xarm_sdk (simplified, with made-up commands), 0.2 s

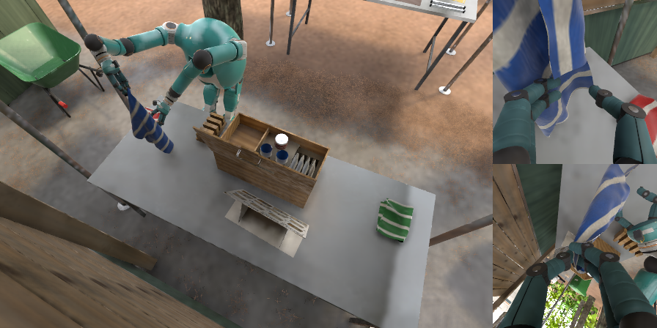R 660 -83 495, 32 59 -74, -79 -27 -56, 0, tips 0 -3 145, 12 -1 145, -12 4 147. L 623 -74 204, 83 -32 -46, -41 -90 -12, 41, tips 0 30 145, 12 -29 146, -12 -29 146. Base. Camera 1235 861 1382, -43 -23 -87, -42 91 -3
right.set_servo_cartesian([659.8, -83.0, 495.2, -143.1, 22.1, -55.1])
right.set_gripper_position(0)
right.move_thumb(0.0, -3.1, 144.5)
right.move_index(11.5, -0.6, 145.2)
right.move_middle(-11.5, 3.8, 147.1)
left.set_servo_cartesian([622.9, -74.1, 203.5, -165.7, -61.7, -37.0])
left.set_gripper_position(279)
left.move_thumb(0.0, 29.8, 145.2)
left.move_index(11.5, -28.9, 146.4)
left.move_middle(-11.5, -28.6, 146.3)
base.move(0.0, 0.0, 0.0)

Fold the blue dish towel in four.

right.set_servo_cartesian([660.0, -82.9, 495.5, -143.1, 22.0, -55.1])
right.set_gripper_position(1)
right.move_thumb(0.0, 23.5, 126.4)
right.move_index(11.5, -20.3, 133.2)
right.move_middle(-11.5, -20.4, 133.0)
left.set_servo_cartesian([620.8, -73.0, 207.1, -165.9, -58.8, -42.6])
left.set_gripper_position(280)
left.move_thumb(0.0, 29.0, 145.1)
left.move_index(11.5, -28.4, 146.1)
left.move_middle(-11.5, -27.9, 146.2)
